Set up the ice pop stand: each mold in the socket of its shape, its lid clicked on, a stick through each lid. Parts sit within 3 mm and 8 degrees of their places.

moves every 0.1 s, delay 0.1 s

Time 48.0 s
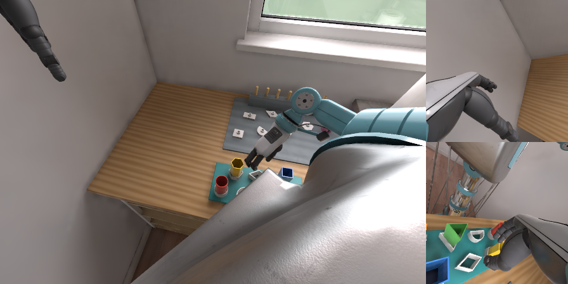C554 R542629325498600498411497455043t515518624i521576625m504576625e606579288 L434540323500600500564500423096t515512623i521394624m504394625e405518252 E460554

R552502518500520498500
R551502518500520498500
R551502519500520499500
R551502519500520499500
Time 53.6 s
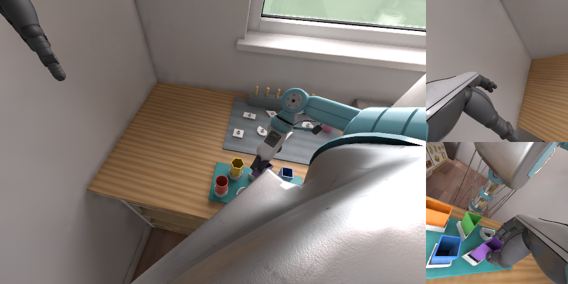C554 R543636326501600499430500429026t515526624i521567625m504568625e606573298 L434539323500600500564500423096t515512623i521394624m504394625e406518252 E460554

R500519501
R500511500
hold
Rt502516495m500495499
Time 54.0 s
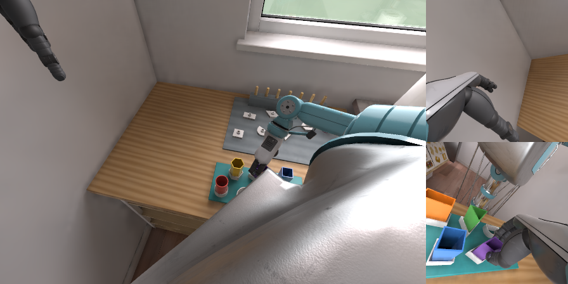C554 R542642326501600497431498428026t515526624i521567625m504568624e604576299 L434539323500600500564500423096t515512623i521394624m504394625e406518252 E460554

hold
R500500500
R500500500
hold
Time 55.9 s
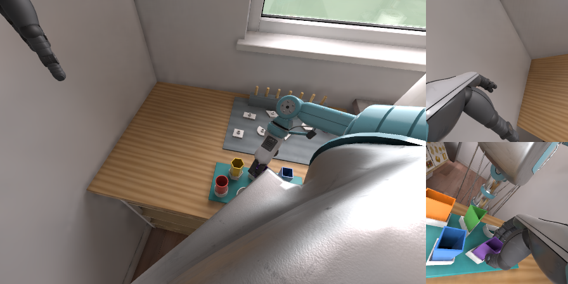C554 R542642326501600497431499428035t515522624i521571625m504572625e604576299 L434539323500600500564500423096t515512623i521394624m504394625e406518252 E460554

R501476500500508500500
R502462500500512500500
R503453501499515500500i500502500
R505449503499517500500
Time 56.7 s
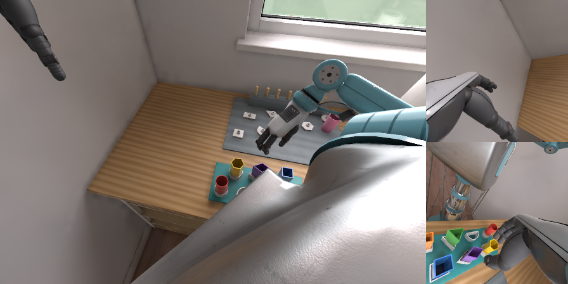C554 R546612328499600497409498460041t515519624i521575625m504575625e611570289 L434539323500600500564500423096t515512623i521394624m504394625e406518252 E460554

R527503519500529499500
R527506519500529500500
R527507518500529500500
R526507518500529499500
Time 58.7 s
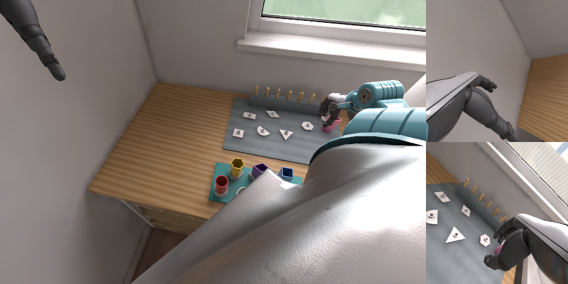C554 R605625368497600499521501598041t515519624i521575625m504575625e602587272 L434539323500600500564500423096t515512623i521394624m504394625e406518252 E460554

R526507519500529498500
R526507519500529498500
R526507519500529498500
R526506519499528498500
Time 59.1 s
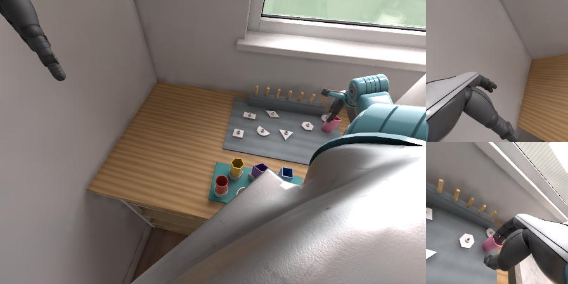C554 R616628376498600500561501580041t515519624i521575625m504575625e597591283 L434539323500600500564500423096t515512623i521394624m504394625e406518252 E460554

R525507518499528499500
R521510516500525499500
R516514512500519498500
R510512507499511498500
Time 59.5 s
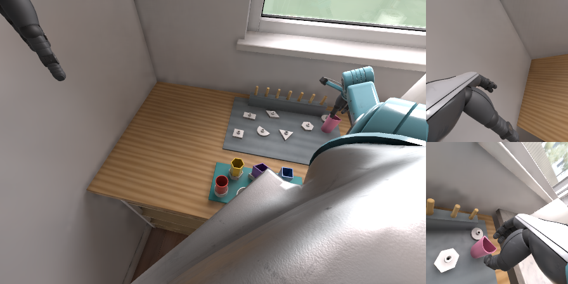C554 R626632383499600500586501551041t515519624i521575625m504575625e592590297 L434539323500600500564500423096t515512623i521394624m504394625e406518252 E460554

R504506503500505499500
hold
hold
R500501500
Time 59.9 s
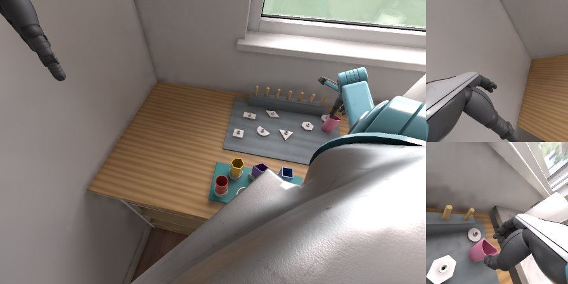C554 R628635384500600500590500544041t515519624i521575625m504575625e590590301 L434539323500600500564500423096t515512623i521394624m504394625e406518252 E460554

R500509500
R501516501499499500500t500502500i500498500m501498500
R501518501t500508500i500493500m501492500
R500516500t500511500i500489500m500489500
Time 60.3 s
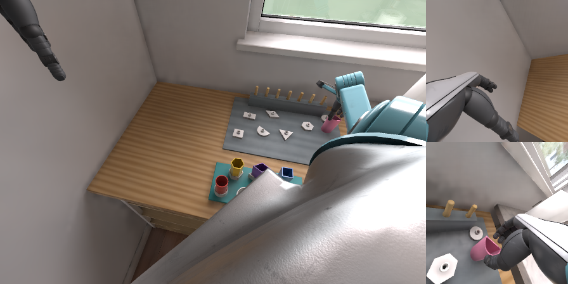C554 R628639384500600499589500545039t515520624i521574625m504574625e590590302 L434539323500600500564500423096t515512623i521394624m504394625e406518252 E460554

R499510500i500490500
Rt500502500i500499500m500501500
Rt501509498i500497499m500500499
Rt502516495i500493497m501498498
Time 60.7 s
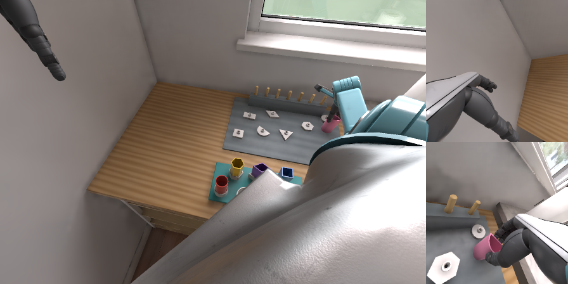C554 R628642385500600499589500545027t515525624i521568625m504567625e589590302 L434539323500600500564500423096t515512623i521394624m504394625e406518252 E460554

Ri500491497m500496498
Rt501516496i500488497m500493498
R498494497500496500500e507499492
R493482494500489500500
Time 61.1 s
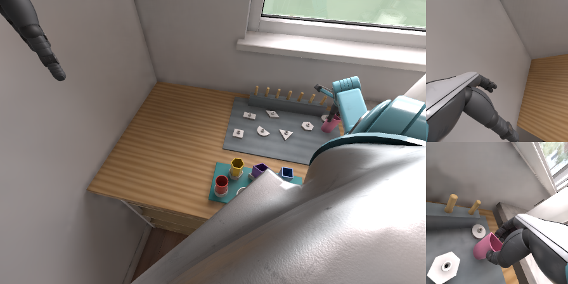C554 R628642384500600499589500546024t515528624i521568625m504567625e589590302 L434539323500600500564500423096t515512623i521394624m504394625e406518252 E460554

R486476489500481500500
R480479484500475500500
R476484482500472500500
R475487481500470501500
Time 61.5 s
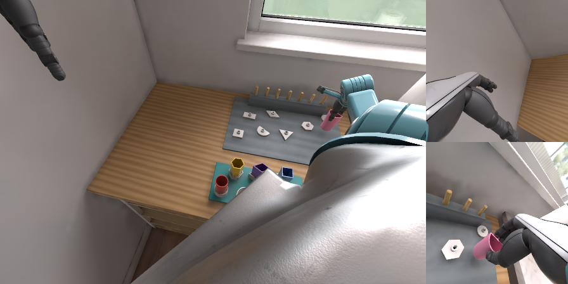C554 R623634380501600500575499566024t515527624i521567625m504566625e594591291 L434539323500600500564500423096t515512623i521394624m504394625e406518252 E460554

R475489481500470501500
R476490481500471501500
R475491481500471501500
R475492481500470501500
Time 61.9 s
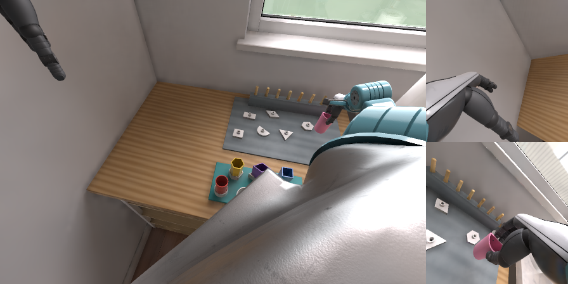C554 R611629371501600500535499594024t515527624i521567625m504566625e599589277 L434539323500600500564500423096t515512623i521394624m504394625e406518252 E460554

R475493481500470500500
R475493481499471500500
R475493481499471501500
R475493481500470501500
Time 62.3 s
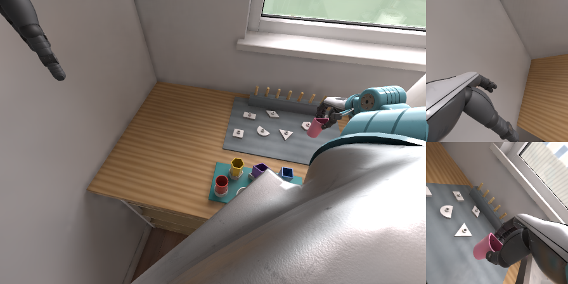C554 R600625363501600500492500600024t515527624i521567625m504566625e605583268 L434539323500600500564500423096t515512623i521394624m504394625e406518252 E460554

R476494481500470501500
R476494481499471501500e505492495
R475494481499471501500e500500498
R475494481500470501500e500499500
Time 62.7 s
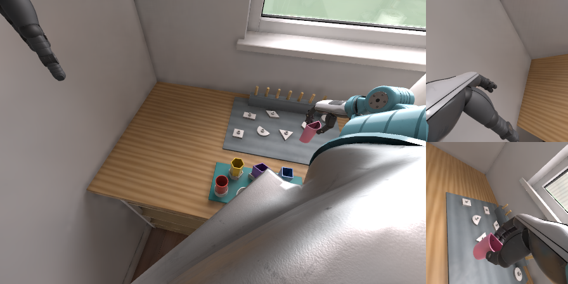C554 R589623355501600500451500587024t515527624i521567625m504566625e608578264 L434539323500600500564500423096t515512623i521394624m504394625e406518252 E460554

R475494482500470501500
R475494482500471501500
R475494481499471500500e501501507
R475494481499471500500e497506510
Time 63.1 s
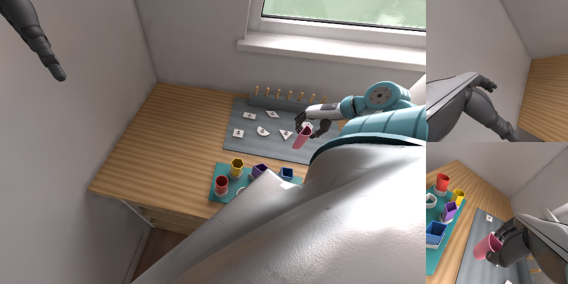C554 R578620347500600501419500558024t515527624i521567625m504566625e609577265 L434540323500600500564500423096t515512623i521394624m504394625e405518252 E460554

R475493481499471501500
R475493481500470501500
R475494481500470500500
R475494481499471500500
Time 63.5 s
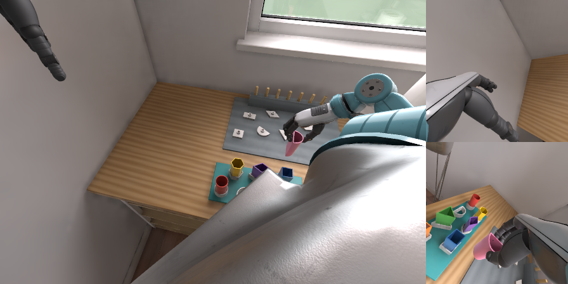C554 R567617339500600501402500518024t515527624i521567625m504566625e609577269 L434540323500600500564500423096t515512623i521394624m504394625e405518252 E460554

R475494482499471500500
R475494482500471500500
R476495481500471501500t502517495m501495499
R475495481499471501500
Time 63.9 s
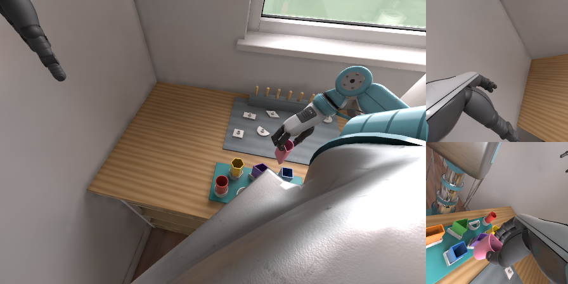C554 R558615332500600501402500480024t515527624i521567625m504566625e611574277 L434540323500600500564500423096t515512623i521394624m504394625e406518252 E460554

R475497481499471500500
R475498481500471500500
R475500481500472500500
R475502481500471501500
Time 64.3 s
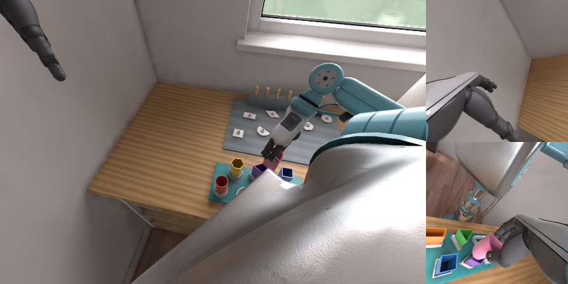C554 R546614322500600500423500436024t515528624i521567625m505567625e610571288 L434540323500600500564500423096t515512623i521394624m504394625e406518252 E460554

R475506481500471501500
R475510481500471501500
R477518483500472500500e480495540
R480527485500474500500e473517527
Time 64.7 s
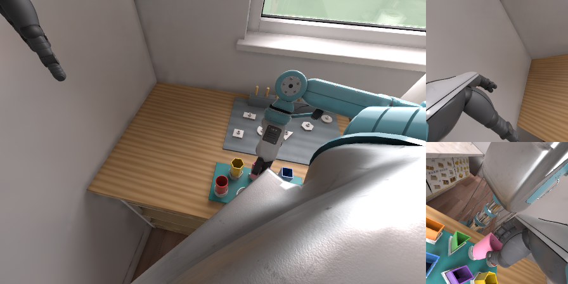C554 R536616315499600500453500412024t515528624i521567625m505567625e606566305 L434540323500600500564500423096t515512623i521394624m504394625e406518252 E460554

R483533488499478501500e473527515
R490534492499484501500e479524506
R496528496500490500500e488516500
R499514498
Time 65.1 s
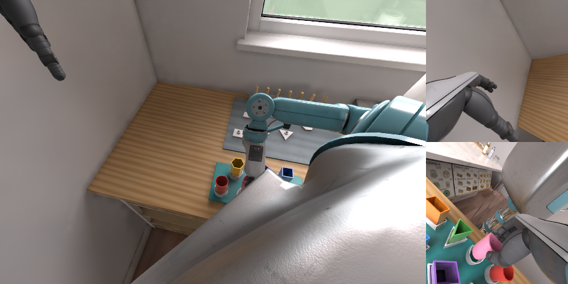C554 R530631310500600499485499401024t515528624i521567625m505567625e596574313 L434539323500600500564500423096t515512623i521394624m504394625e406518252 E460554

hold
hold
R499501500500501502500
R498503500
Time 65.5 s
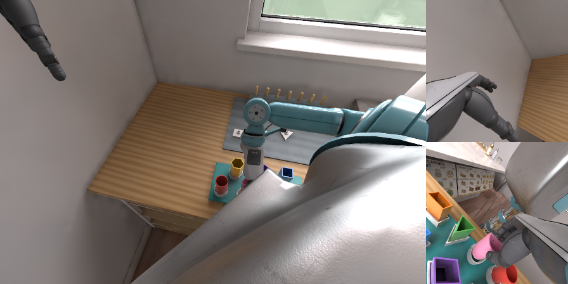C554 R529633310499600500487500401024t515528624i521567625m505567625e594576313 L434539323500600500564500423096t515512623i521394624m504394625e406518252 E460554

R498510500
R499517500500500501500
R500519500
R500517500
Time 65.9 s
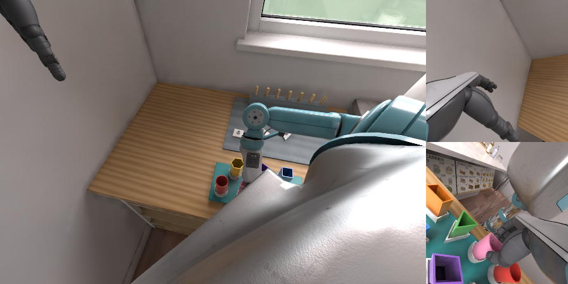C554 R529638310497600499487499401024t515528624i521567625m505567625e594578312 L434539323500600500564500423096t515512623i521394624m504394625e406518252 E460554

R500510500
hold
hold
R500500500
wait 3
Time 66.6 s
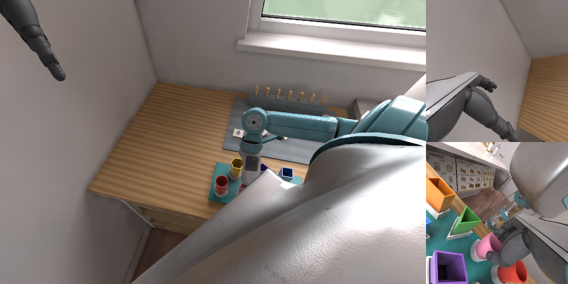C554 R528641310497600500487499401025t515527624i521568625m505567625e593580311 L434539323500600500564500423096t515512623i521394624m504394625e406518252 E460554

Rt501510498i499493499m500497499
Rt500502500i500499500m500499500
Rt500499500i500501500m500501500
Rt500499500i500502500m500502500
Rt500498500i500502500m500502500
Rt500498500i500502500m500503500
Rt500496500i500503500m500503500
Ri500502500m500503500
hold
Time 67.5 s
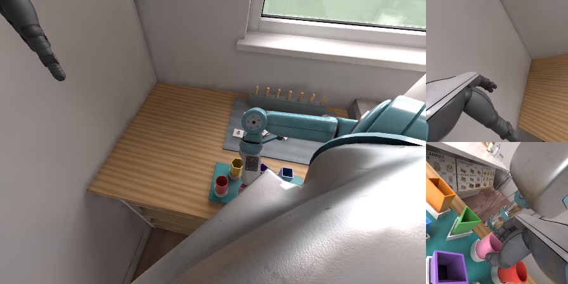C554 R528641310497600500486499401033t515523624i521572625m505571625e593580311 L434539323500600500564500423096t515512623i521394624m504394625e406518252 E460554

hold
R500495500500501500500t500497500i500502500m499502500
R500481501500504500500
R500469505500508500500
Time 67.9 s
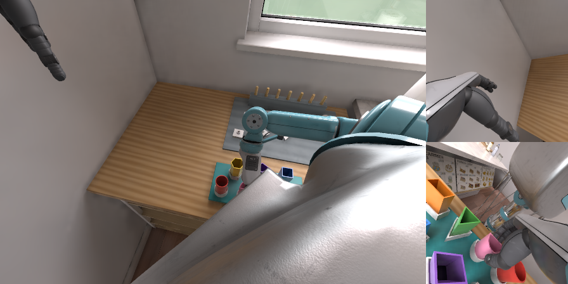C554 R528640310497600500485499401037t515521624i521573625m504573626e594579311 L434539323500600500564500423096t515512623i521394624m504394625e406518252 E460554

R500464514499513500500m500501500
R501471525499517500500t500505500i500495500m500495500
R501489537499522500500
R500505545499526500500i500495500m500494500
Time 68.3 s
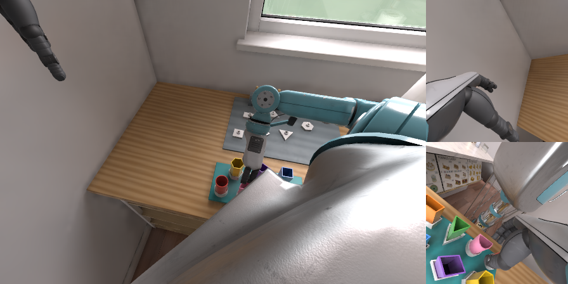C554 R529627316497600500469499405038t515520624i521573625m504573626e598571314 L434539323500600500564500423096t515512623i521394624m504394625e406518252 E460554

R500512548500528499500t500504500i500496500m500496500
R501512548500528499500m500498500
R501512548500528500500t500499500i500499500
R500513548501528500500t500501500i500498500m500499500
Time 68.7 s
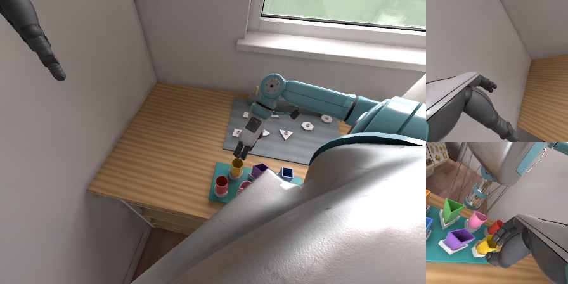C554 R529631338498600499430498428026t515526624i521567625m504567626e597572313 L434539323500600500564500423096t515512623i521394624m504394625e406518252 E460554

R500513548501528499500t500501500i500499500
R500512548501527499500
R500512548501527499500i500501500
R500513547501528499500m500501500
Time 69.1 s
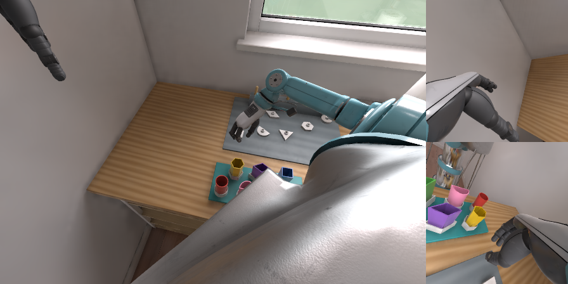C554 R530636358499600500408499462025t515526624i521566625m504566626e593576315 L434539323500600500564500423096t515512623i521394624m504394625e406518252 E460554

R500514546500527499500
R501517540500524499500
R500523527501517499500
R499524513501509499500
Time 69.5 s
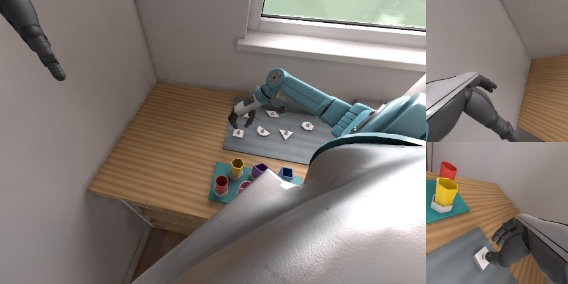C554 R530643376500600499400500498026t515526624i521567625m504567626e585581318 L434539323500600500564500423096t515512623i521394624m504394625e406518252 E460554

R499514505
R500504501501501500500
hold
hold
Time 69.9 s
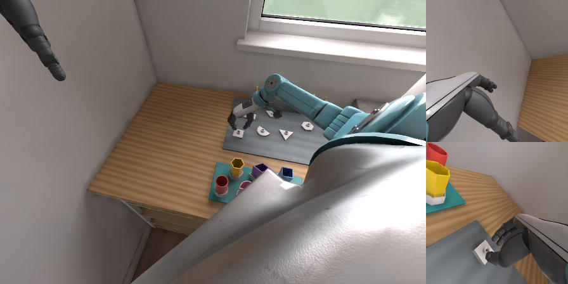C554 R530648378500600500400500503026t515526624i521567625m504567626e582583318 L434539323500600500564500423096t515512623i521394624m504394625e406518252 E460554

R500508500
R499516499t500503500i500497500m500497500
R499519499t500508500i500491500m500494500
R500516500t500510500i500495500
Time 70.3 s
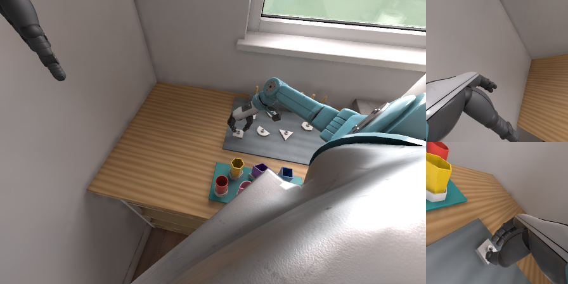C554 R530651378500600500400500503025t515527624i521567625m504567626e580585318 L434539323500600500564500423096t515512623i521394624m504394625e406518252 E460554

R500510500t500504500i500494500m500494500
Rt500504500i500496500m500494500
Rt500503499i500496499m500498499
Rt501510497i499492497m500497498
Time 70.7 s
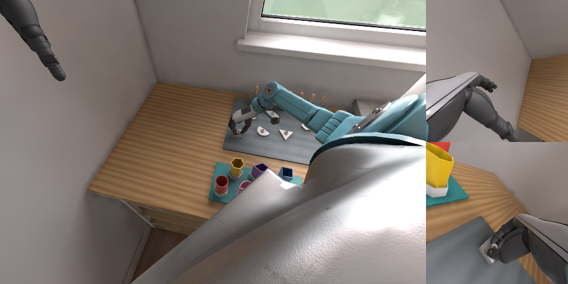C554 R530656378500600500400500503010t515534625i521559626m504559626e578586318 L434539323500600500564500423096t515512623i521394624m504394625e406518252 E460554

R501499499t501517494i499489496m500496497
R503488496i499490496
R506474492t501513495i499491497m501495498
R512468481500499500500t501510497i499493498m501496499
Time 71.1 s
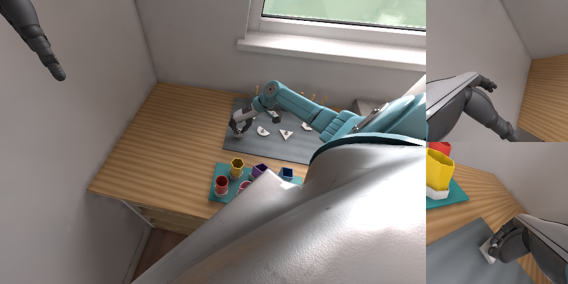C554 R531652377500600500400500503006t516537624i521557625m503559625e580585317 L434540323500600500564500423096t515512623i521394624m504394625e406518252 E460554

R517469471500498500500m501495498
R520473464t501512496i500492497m500494498
R523478461500498500500t501515494i500490496m500494497
R524482460499498500500
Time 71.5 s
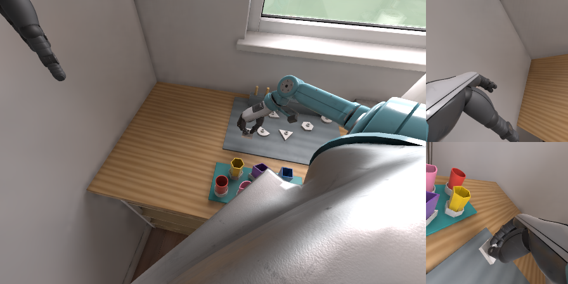C554 R538640364500600501400500502006t516537624i521556625m504559625e596577310 L434539323500600500564500423096t515512623i521394624m504394625e405518252 E460554

R524484459499498501500
R525486458499498501500m501493497
R526487457499498500500
R526488458e514498452
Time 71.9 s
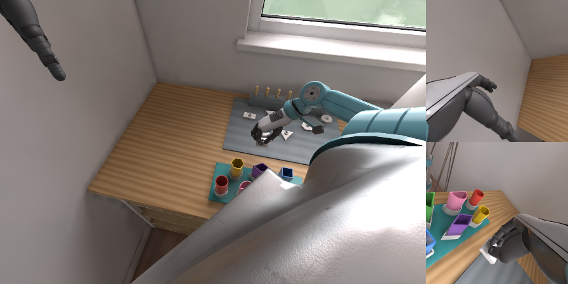C554 R548633347499600501400499499004t516538623i522555624m504560625e609571294 L434539323500600500564500423096t515512623i521394624m504394625e405518252 E460554

R526489458499498500500e505508446
R526490458e496517442
R525492460500498500500e488520444
R520498467e486517456
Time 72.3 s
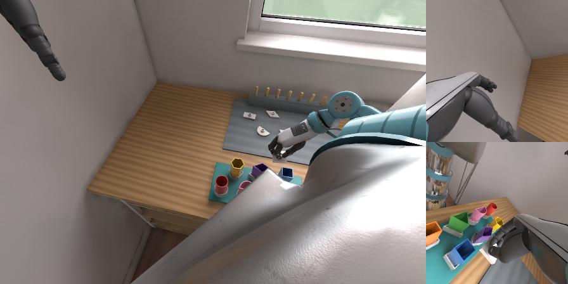C554 R557628331499600501400499497004t516538623i522555624m504560625e611574271 L434539323500600500564500423096t515512623i521394624m504394625e405518252 E460554

R514503476e487512469
R508504487e491508485
R503502496t500511496i499495498
Rt499508498i499497499m500494498
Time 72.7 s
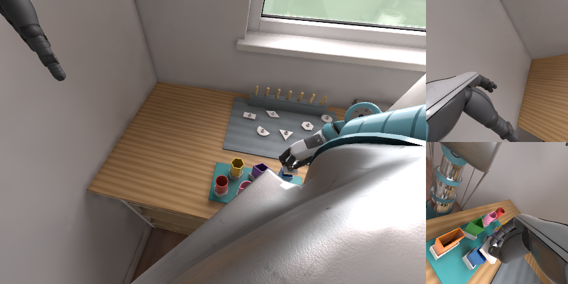C554 R564628320499600501400499495004t516538623i522555624m504560625e606579257 L434539323500600500564500423096t515512623i521394624m504394625e406518252 E460554

hold
hold
R500501499500503500500t500509497m501494497
R500501499501506501500
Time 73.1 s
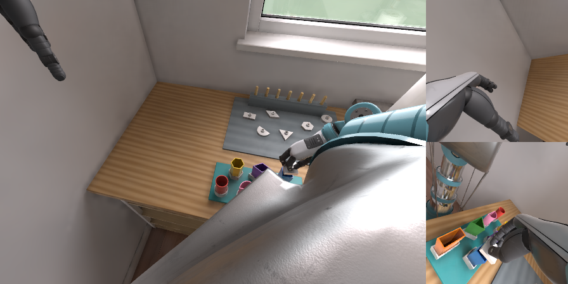C554 R564628320499600501400499496005t515537624i521555625m503560625e606579257 L434539323500600500564500423096t515512623i521394624m504394625e406518252 E460554

R500501499501507502500
R501502499501507501500
R501510499
R500517499
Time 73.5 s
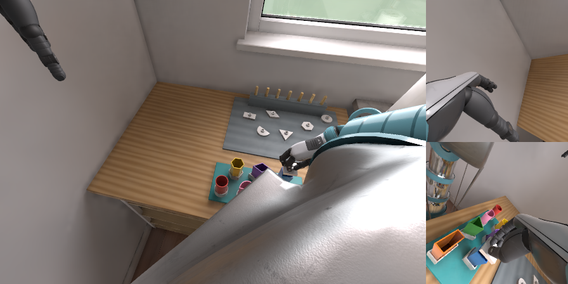C554 R564629320498600502400498505005t515537624i521555625m504560625e604580253 L434539323500600500564500423096t515512623i521394624m504394625e406518252 E460554

R499517500
R500513500
R500510500
R500508500
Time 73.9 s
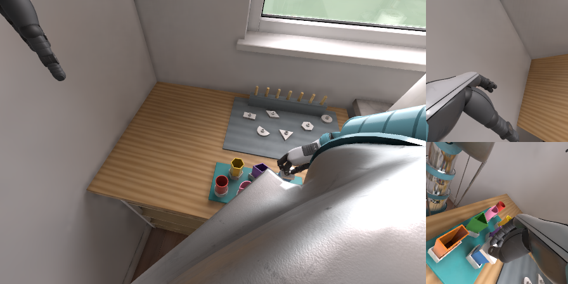C554 R564636320498600502400498506005t515537624i521555625m504560625e602582252 L434539323500600500564500423096t515512623i521394624m504394625e406518252 E460554

R500508500t500511496i499495498m500493497
Rt501513495i499492497m500494498
R501508500500500501500t502515495i499491497
hold
hold
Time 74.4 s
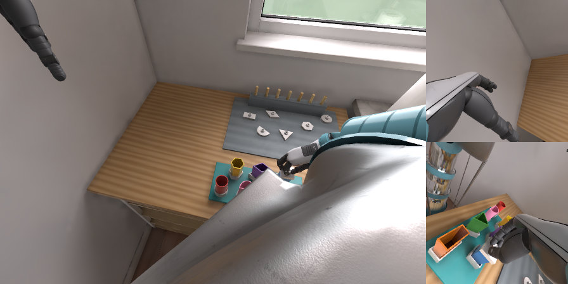C554 R564636320498600503400498506005t515537623i521555624m504560625e602582252 L434539323500600500564500423096t515512623i521394624m504394625e406518252 E460554

R500504501t501511496i500494497m501495498
R500501501t500504499i500498499m500498499
R500500500t500499500i500501500m500500499
R500500500m500501500
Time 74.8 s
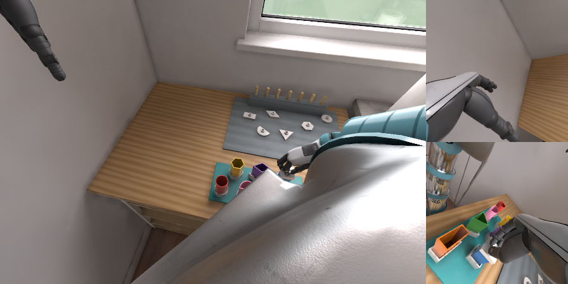C554 R564635320498600502400498506005t516538623i521555624m504560625e602582252 L434539323500600500564500423096t515512623i521394624m504394625e406518252 E460554

Rt500498500i500502500m500502500
Rt500497500i500502500m500502500
Rt500496500i500504500m500504500
Rt500495500i499504500
Ri500502500m500501500
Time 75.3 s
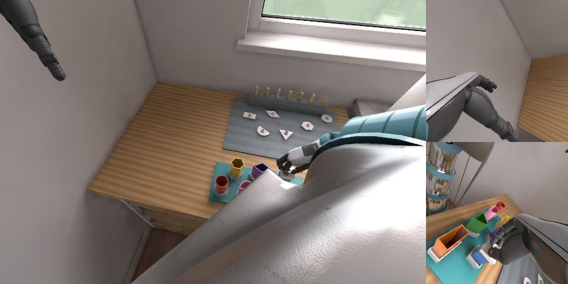C554 R564636320497600503400497506010t515535623i521558625m503563625e602582252 L434539323500600500564500423096t515512623i521394624m504394625e406518252 E460554

R500499501500501500500t500495500i500503500m500501500
R501491508500508500500t500494501i500504501
R502483517500516500500t500497501i500505501
R502486527500522500500
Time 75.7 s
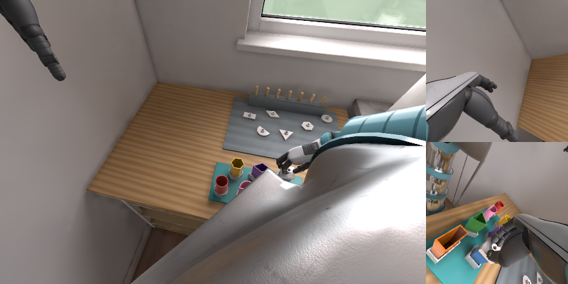C554 R564634321498600503401497511019t515529623i521562625m503565625e602582252 L434539323500600500564500423096t515512623i521394624m504394625e406518252 E460554

R503494534500527501500m501500500
R503499537500529501500
R503502537500530500500e486518510
R503504537500530500500
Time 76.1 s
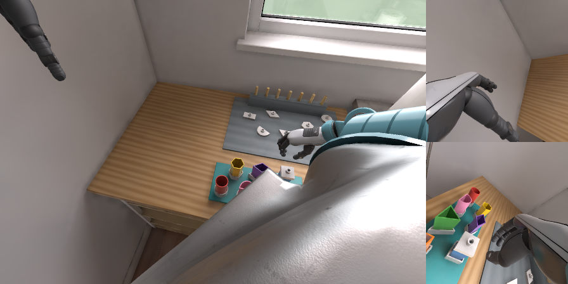C554 R565630334498600503411497546023t515528624i521565626m504566625e600586255 L434539323500600500564500423096t515512623i521394624m504394625e406518252 E460554

R503505537501530500500
R504507537501529500500
R504507537500529500500
R503508537500530500500
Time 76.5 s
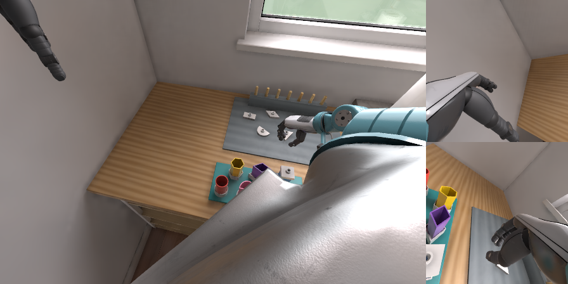C554 R567633350499600503440497580022t515528624i521565626m504566625e593594261 L434539323500600500564500423096t515512623i521394624m504394625e406518252 E460554

R503508537500530500500
R503508537500530500500e466521527
R503508537500530500500
R503509537500530500500
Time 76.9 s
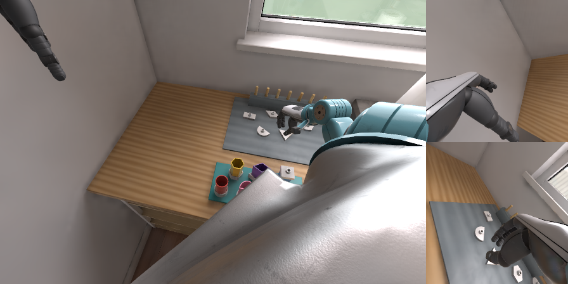C554 R569635364499600503474497597022t515528624i521565626m504566625e582602272 L434539323500600500564500423096t515512623i521394624m504394625e406518252 E460554

R503509537499529500500
R503508537499529499500
R503508537499530499500
R503509537500530499500
